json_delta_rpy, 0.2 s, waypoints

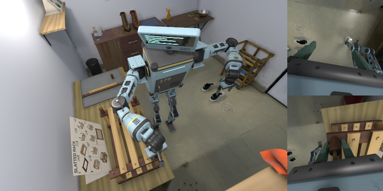R 593 -314 262, 0 0 -100, 18 -98 0, 38. L 261 435 135, 0 0 -100, 0 -100 0, 110. Base. Camera 809 -379 1084, -63 12 -77, 29 95 -9

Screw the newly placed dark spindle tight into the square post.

{"right": {"rotation": {"roll": 0.0, "pitch": 0.0, "yaw": 28.5}}, "left": {"position": {"x": -0.1, "y": 0.1, "z": 0.0}}, "base": {"forward": -0.1, "left": 0.0, "turn_left": 0.0}}
